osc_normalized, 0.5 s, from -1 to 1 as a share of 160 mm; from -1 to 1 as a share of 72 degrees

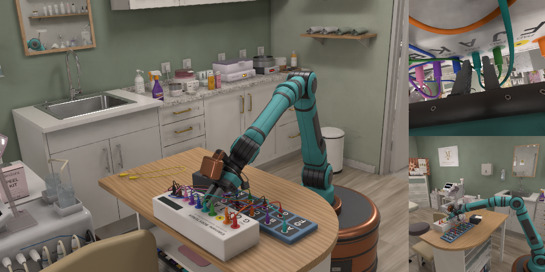R 1019 161 98, 79 -7 -61, 9 100 0, 19. Base. Camera 1858 1048 740, -65 -69 -32, -71 70 -6

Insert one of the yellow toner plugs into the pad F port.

[-0.134, -0.174, 0.422, -0.005, 0.087, 0.178, 0.49, 0.000, 0.000, 0.000]
